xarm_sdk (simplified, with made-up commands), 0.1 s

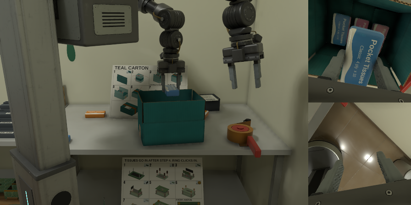R 398 -371 317, 3 -19 -98, 14 -97 19, 63. L 457 0 226, 0 -1 -100, 80 -60 0, 52. Base. Camera -384 -771 517, 66 69 -30, 72 -69 -1
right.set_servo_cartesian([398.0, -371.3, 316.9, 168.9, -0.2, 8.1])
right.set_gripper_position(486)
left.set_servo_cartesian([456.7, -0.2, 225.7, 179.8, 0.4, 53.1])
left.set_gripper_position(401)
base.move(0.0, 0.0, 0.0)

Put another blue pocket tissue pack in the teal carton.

right.set_servo_cartesian([397.9, -371.1, 316.9, 168.9, -0.2, 8.1])
left.set_servo_cartesian([456.4, -0.1, 163.1, 179.8, 0.3, 53.1])
left.set_gripper_position(293)
base.move(0.2, 0.0, 0.0)
